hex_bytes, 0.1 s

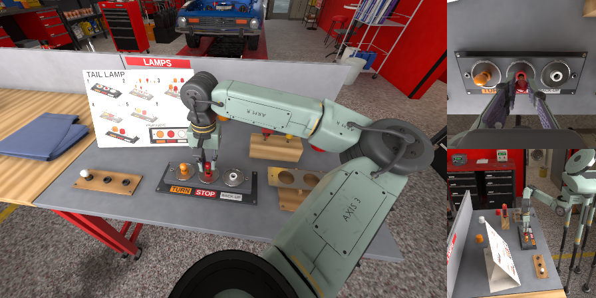R -50 422 354, 0 100 0, 99 0 -14, 22. Base. Head 8 45. Camera 511, 0 71 71, 100 0 0

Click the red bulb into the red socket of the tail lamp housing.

80A7F3835800800800FFF800800800800800
